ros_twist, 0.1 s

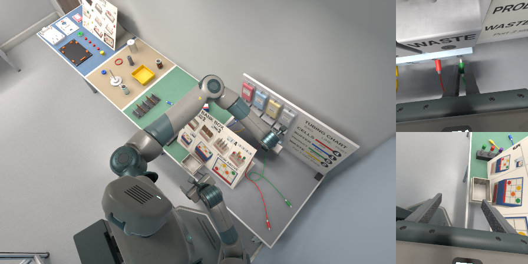R 251 183 963, -11 62 -77, 97 23 5, 104. L 705 122 913, 33 9 -94, 27 -96 0, 13. Camera 190 -171 2148, 17 42 -89, 85 -52 -8

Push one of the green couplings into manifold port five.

right_twist: {linear: {x: 0.000, y: 0.000, z: 0.000}, angular: {x: 0.00, y: 0.00, z: 0.00}}
right_gripper: {position: 0.104}
left_twist: {linear: {x: 0.024, y: 0.008, z: 0.002}, angular: {x: 0.00, y: 0.00, z: 0.00}}
left_gripper: {position: 0.000}
